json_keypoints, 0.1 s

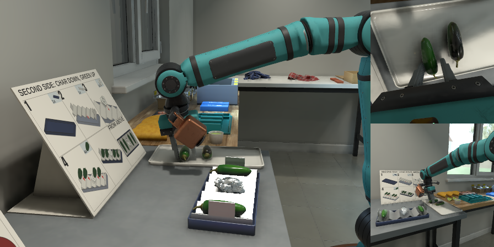R 661 -64 27, -18 -15 -97, -98 10 16, 40. Camera 699 957 359, -4 -97 -23, -100 4 -1
{"arm": {"points": [682.0, -45.7, 144.1, 690.2, -67.1, 22.6, 631.6, -60.9, 32.2]}}

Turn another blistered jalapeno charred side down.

{"arm": {"points": [683.1, -45.7, 143.4, 693.2, -67.5, 21.2, 628.1, -60.1, 32.6]}}
